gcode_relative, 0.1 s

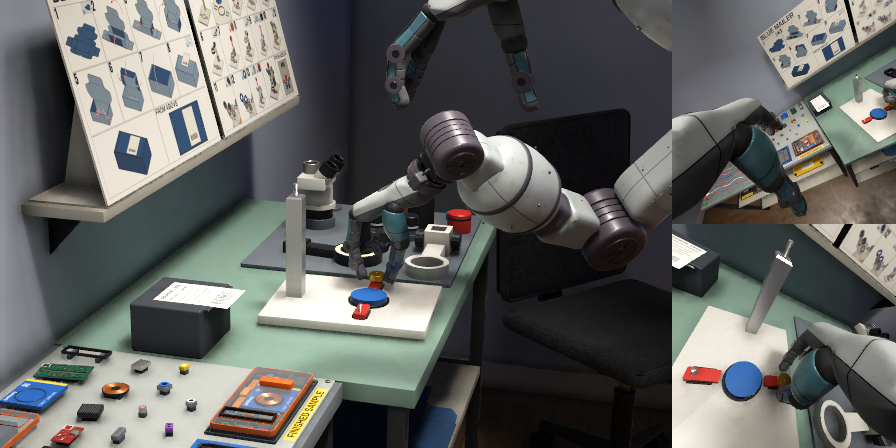R 742 11 48, 0 2 -100, 93 -38 0, 13, tips 17 37 153, 29 84 155, 9 55 93. L 567 444 427, 0 0 -100, -100 0 0, 119, tips 22 14 152, 30 -130 154, 6 -130 154. Base. Camera 434 1716 662, 21 -93 -30, -98 -22 1

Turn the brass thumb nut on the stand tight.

T1 G91 G1 X0.0 Y0.0 Z0.0 A0.0 B0.0 C0.0 S1.2
T1 M100 (thumb) -2.4 3.1 0.1
T1 M100 (index) 1.8 -2.7 0.1
